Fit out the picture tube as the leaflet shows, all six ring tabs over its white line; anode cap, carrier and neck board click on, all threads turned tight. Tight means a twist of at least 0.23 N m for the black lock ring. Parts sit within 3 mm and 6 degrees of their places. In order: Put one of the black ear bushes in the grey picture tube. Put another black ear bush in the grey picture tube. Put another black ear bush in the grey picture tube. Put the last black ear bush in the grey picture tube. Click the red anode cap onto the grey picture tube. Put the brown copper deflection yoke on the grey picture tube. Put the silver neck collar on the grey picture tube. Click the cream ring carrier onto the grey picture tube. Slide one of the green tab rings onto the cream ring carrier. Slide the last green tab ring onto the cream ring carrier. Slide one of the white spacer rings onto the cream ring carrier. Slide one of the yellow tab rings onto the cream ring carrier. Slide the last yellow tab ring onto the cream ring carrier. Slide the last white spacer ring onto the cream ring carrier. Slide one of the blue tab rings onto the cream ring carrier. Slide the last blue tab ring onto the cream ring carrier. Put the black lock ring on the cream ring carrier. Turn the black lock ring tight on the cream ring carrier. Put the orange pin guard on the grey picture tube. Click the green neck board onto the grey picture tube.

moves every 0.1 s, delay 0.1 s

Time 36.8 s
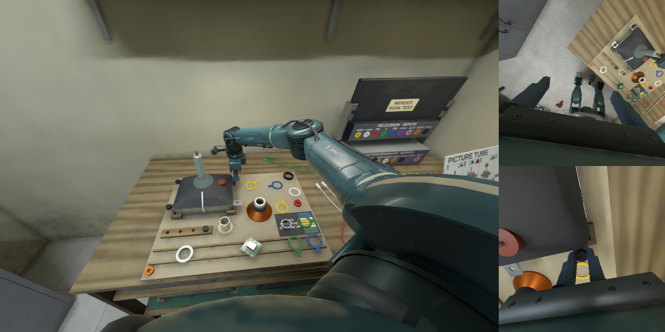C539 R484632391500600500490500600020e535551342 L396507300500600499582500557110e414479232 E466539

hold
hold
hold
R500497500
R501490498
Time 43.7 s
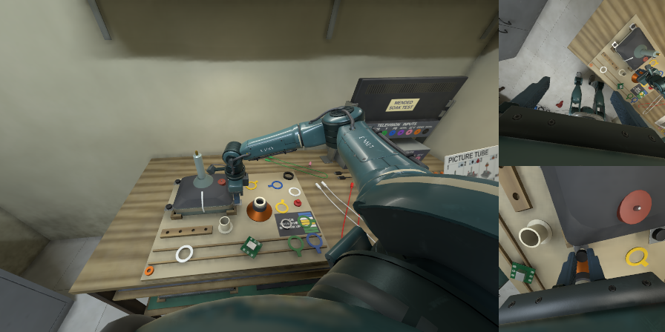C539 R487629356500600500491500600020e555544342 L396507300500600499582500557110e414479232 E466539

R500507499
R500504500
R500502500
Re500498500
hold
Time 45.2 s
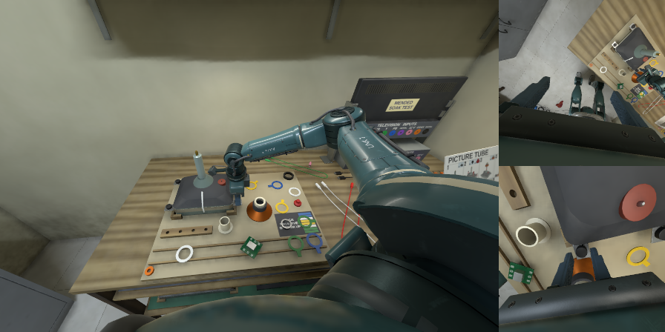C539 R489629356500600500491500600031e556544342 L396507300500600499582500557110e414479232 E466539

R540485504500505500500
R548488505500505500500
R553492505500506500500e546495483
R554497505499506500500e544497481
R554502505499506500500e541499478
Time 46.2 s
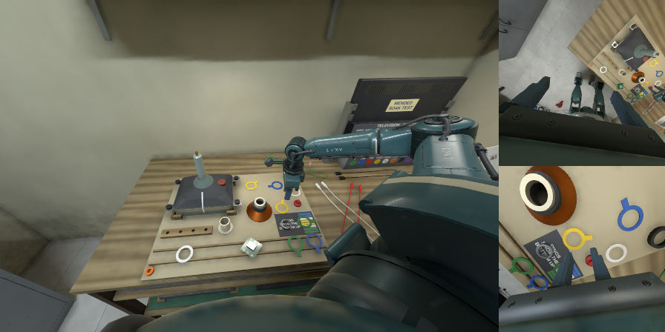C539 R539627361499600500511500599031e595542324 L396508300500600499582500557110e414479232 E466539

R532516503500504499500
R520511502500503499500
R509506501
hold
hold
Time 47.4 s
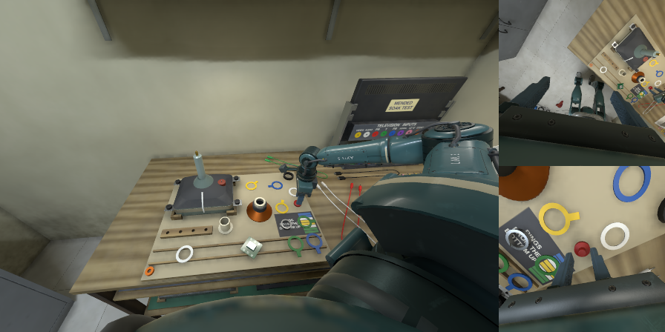C539 R550637363500600500517500599031e599543320 L396508300500600499582500557110e414479232 E466539

R500505500
R500502500
hold
hold
R500500500500500500469
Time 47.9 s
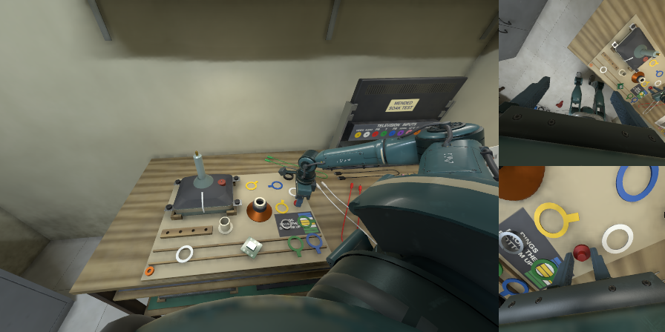C539 R550639363500600500517500599031e598544321 L396508300500600499582500557110e414479232 E466539

hold
hold
hold
hold
hold
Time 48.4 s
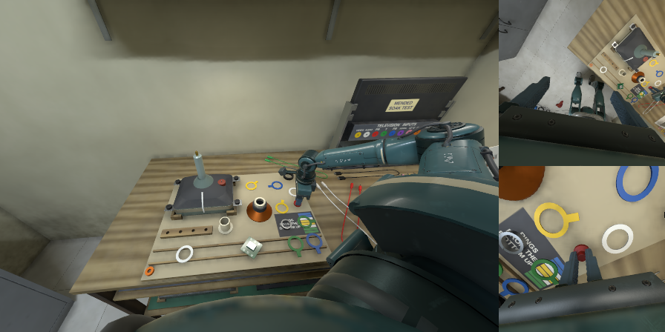C539 R550639363500600500517500599014e598544321 L396508300500600499582500557110e414479232 E466539

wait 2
R497491500
R492482501500501500500
R479475503500503500500
R466473504500504500500
R455474505500504500500e479494520
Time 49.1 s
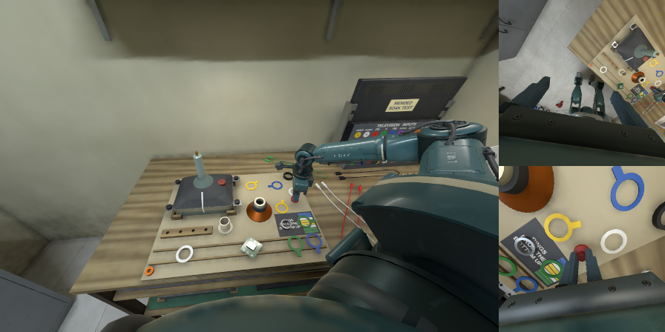C539 R544632363500600500519500598014e598543321 L396507300500600499582500557110e414479232 E466539

R451477506500505500500e473492524
R448479507500505500500
R447481507500505501500
R446482506500505501500
R446484506500505500500
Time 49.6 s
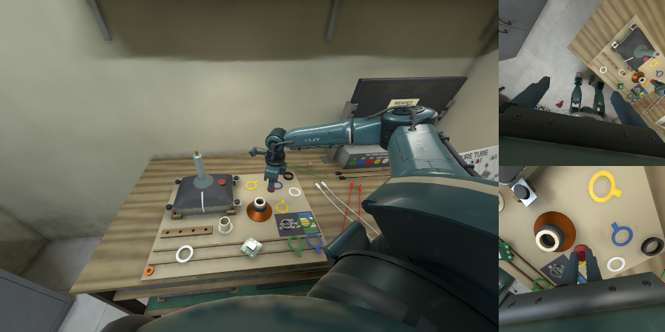C539 R518620367500600500528500596014e583540333 L396507300500600499582500557110e414479232 E466539

R446485507500505500500
R446486507500505500500
R445487507500504501500e451494513
R445489506500504501500
R448492506501505501500
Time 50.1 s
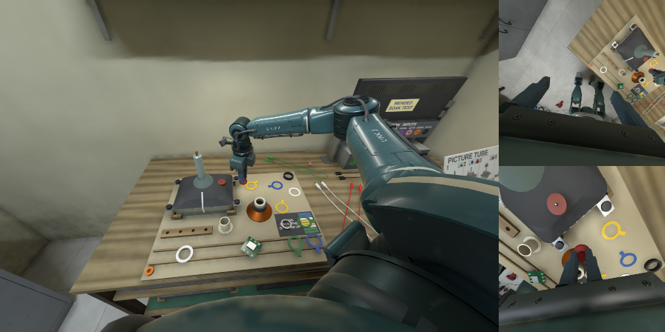C539 R490613370500600500536501593014e559538342 L396508300500600499582500557110e414479232 E466539

R453495506501504500500
R465500505500503500500
R478503503500502500500
R490503501
hold
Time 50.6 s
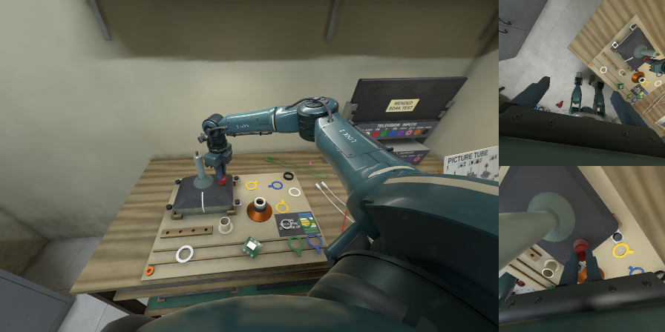C539 R471613372500600500541500591014e539539343 L396508300500600499582500557110e414479232 E466539

hold
hold
R500502501
R500504501
R500507501
R500510500
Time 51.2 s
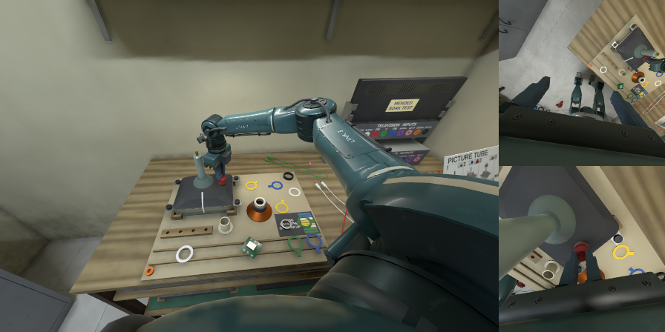C539 R471613372500600500541500591014e538539343 L396508300500600499582500557110e414479232 E466539

R500511500
R500511500
R500512500
R501515500
R501516500
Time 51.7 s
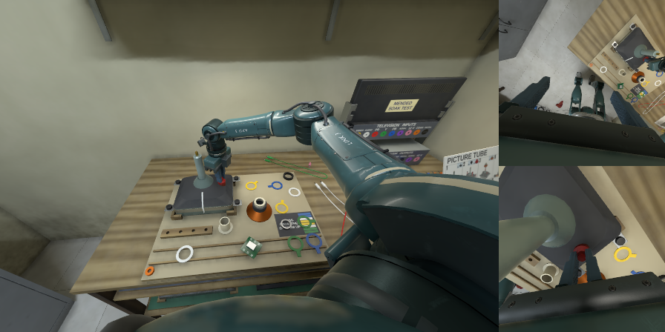C538 R470617373499600501541500591014e537541344 L396508300500600500582500557110e413479233 E466539

hold
hold
hold
R501511500
R501506500
R501502500
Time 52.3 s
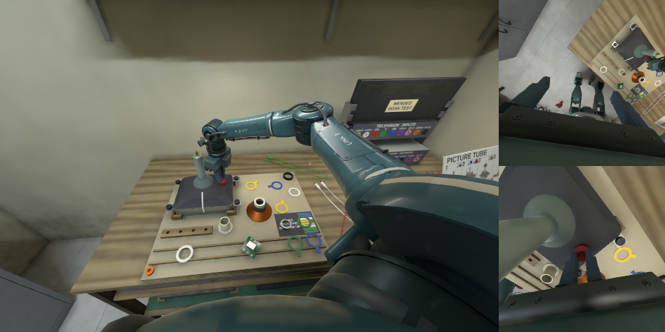C538 R470617373499600501541500591014e537541344 L396508300500600500582500557110e413479232 E466539

R501498500
R501497500
hold
hold
R500499500
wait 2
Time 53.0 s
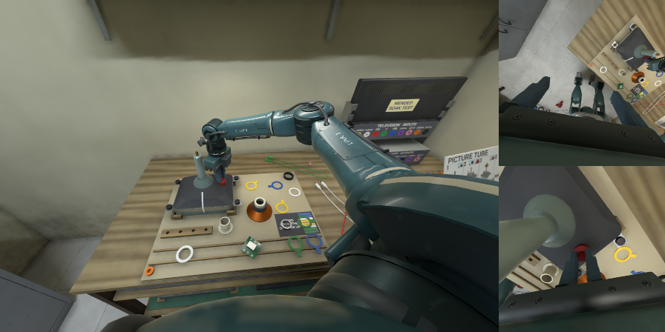C539 R471616372500600500541500591014e537541343 L396508300500600499582500557110e414479232 E466539

hold
R500500500
hold
hold
hold
R500500500500500500514
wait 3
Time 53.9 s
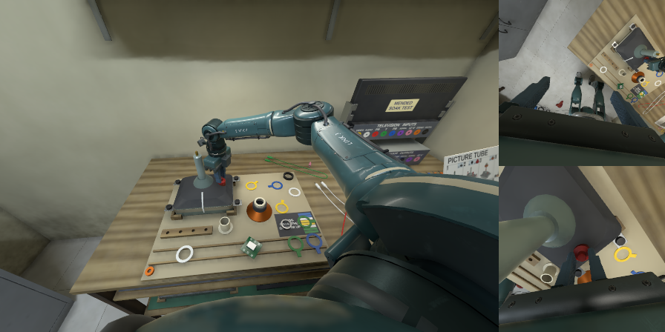C539 R471616372500600500541500591027e537541343 L396508300500600499582500557110e414479232 E466539

hold
R501496500
R502489499500500501500
R507487496501500503500
R515492493502500505500
R526500488504500507500
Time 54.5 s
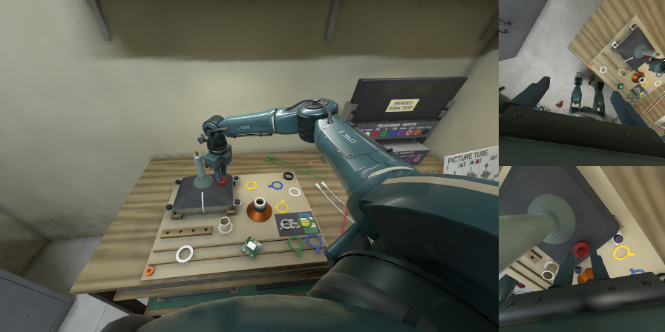C539 R472613372498600501541500591028e540539343 L396508300500600499582500557110e414479232 E466539

R535505484505500509532
R541508480505500511500
R542510479505500512500
R542512478505500513500
R542513479505500513500
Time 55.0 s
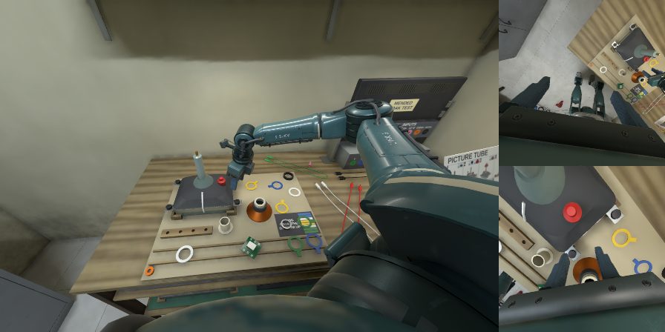C539 R489615364481598509541499591051e569540339 L396508300500600499582500557110e414479232 E466539

R541514480505500512500
R537513481505500510500
R529511485504500508500
R521509489502500506500
R512506494501500504500
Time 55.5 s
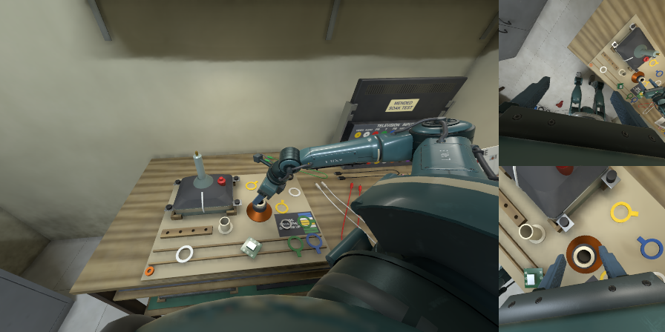C539 R509621354462591518542500591060e596543323 L396508300500600499582500557110e414479232 E466539

hold
hold
hold
R499501501
R498505502500499499500
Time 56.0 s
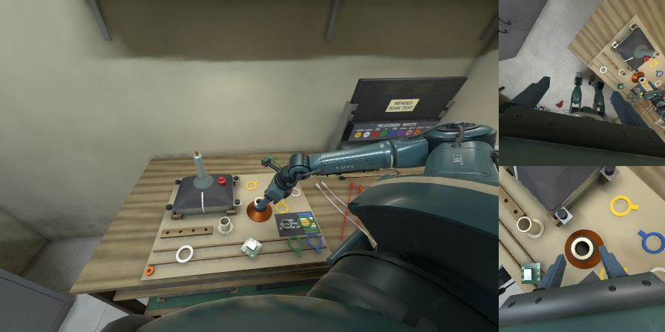C539 R512623352458589519542500591060e600543319 L396508300500600499582500557110e414479232 E466539

R496510502
R494513503
R494513503
R496510502
R498506501
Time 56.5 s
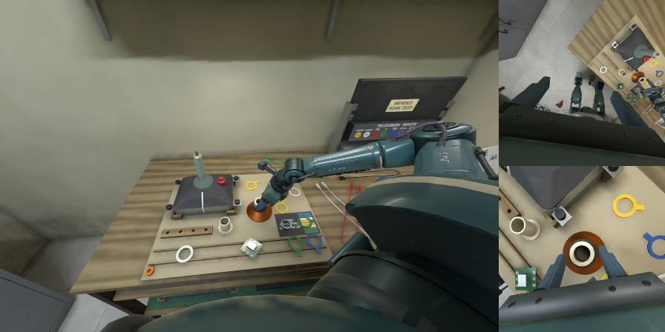C539 R510628353459589518541500591060e596545323 L396508300500600499582500557110e414479232 E466539

R499502501
hold
hold
R500500500500500500473
hold
hold
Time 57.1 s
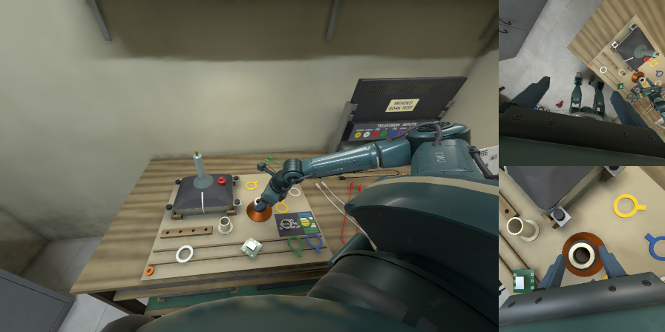C539 R509629354459589518541500591056e595545324 L396508300500600499582500557110e414479232 E466539

hold
hold
hold
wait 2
R500490500
R499478500
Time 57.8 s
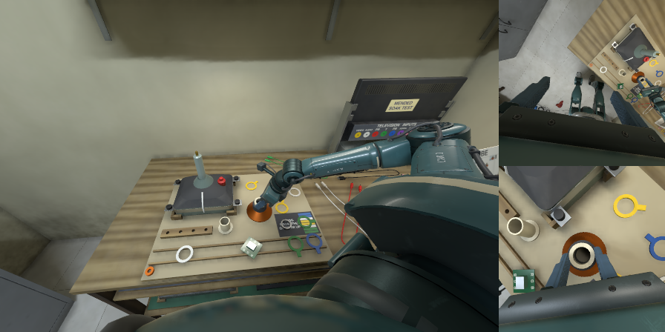C539 R509629354459589518541500591043e595545324 L396508300500600499582500557110e414479232 E466539

R495463501
R492454502
R488449503
R485448505e496489504 Le500500500
R481449505
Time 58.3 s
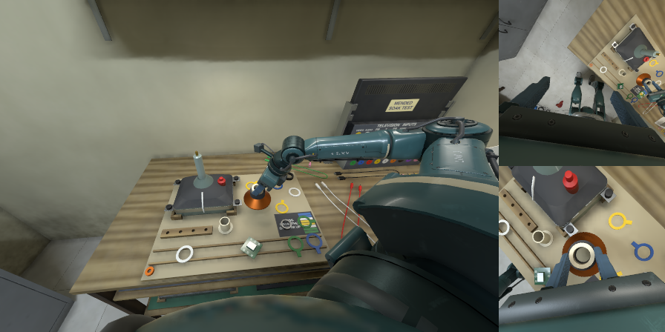C539 R506608355459589518541500591043e598542321 L396508300500600499582500557110e414479232 E466539

R479450506
R477452507
R475453508
R471455508
R468457509e470481518
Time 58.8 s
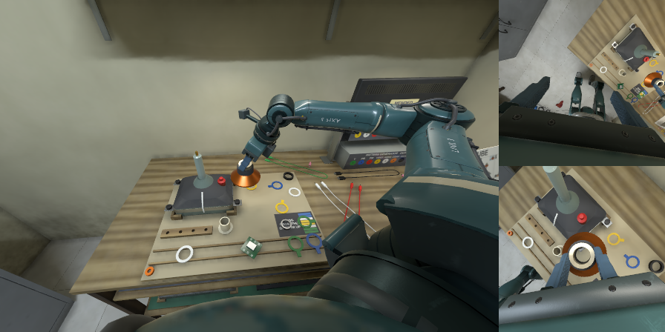C539 R494583358459590518541500591043e590536328 L396508300500600499582500557110e414479232 E466539

R465461511e467478517
R462465512e464479516
R457472513
R454479513
R454492514
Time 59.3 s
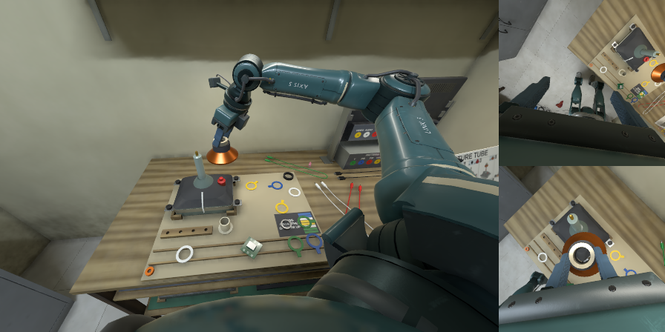C539 R474566364460590518541500591043e571526337 L396508300500600499582500557110e414479232 E466539

R456503514
R461516512
R468524510
R481525507
R491519504500500501500
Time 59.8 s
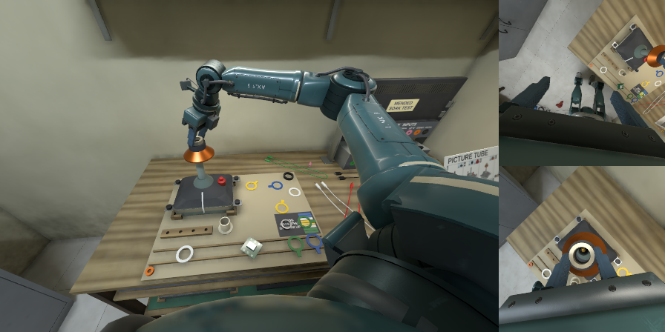C539 R454571370460590518541500591043e550525342 L396508300500600499582500557110e414479232 E466539

R498511501
hold
hold
hold
R500503500
R500508501
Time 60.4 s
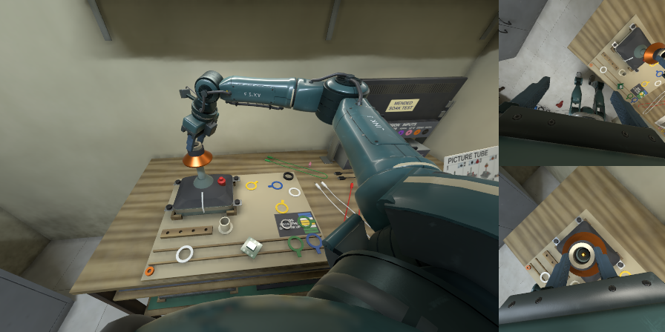C539 R452575371459589518541500591043e548528342 L396508300500600499582500557110e414479232 E466539

R501518501
R501525501
R501530500
R500530500
R500530500e498509501
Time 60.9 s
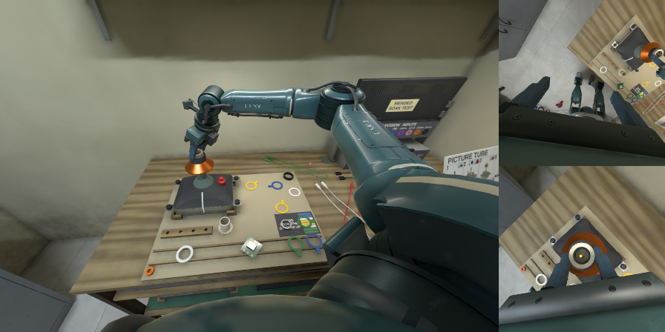C539 R452585371459589518541500591044e548532343 L396508300500600499582500557110e414479232 E466539

R500530500
R500529500
R500528501
R500519501
R500508501
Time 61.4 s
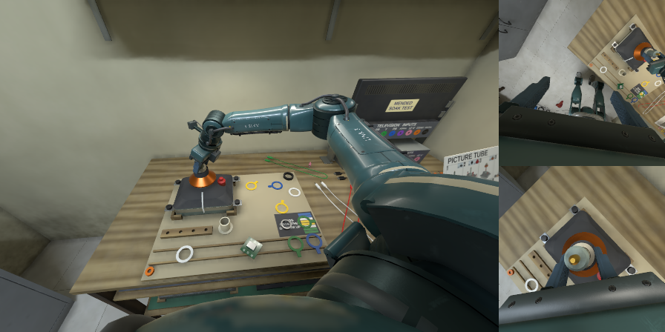C539 R452601371459589518541500591043e547538343 L396508300500600499582500557110e414479232 E466539

hold
R500501501
hold
hold
R500500500
hold
hold
hold
R500499500
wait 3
R500500500500500500514
